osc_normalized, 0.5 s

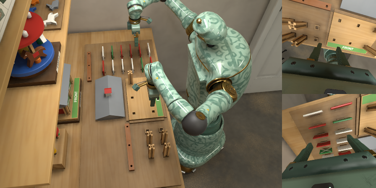R 444 -304 197, 0 0 -100, 0 100 0, 110. L 409 172 201, 2 0 -100, -1 -100 0, 46. Base. Camera 540 874 1193, -7 -60 -80, -99 11 0

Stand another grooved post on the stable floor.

[-0.001, 0.002, 0.001, 0.000, 0.000, 0.000, -1.00, -0.221, 0.652, -0.109, 0.003, 0.000, 0.000, 0.16, 0.000, 0.000, 0.000]
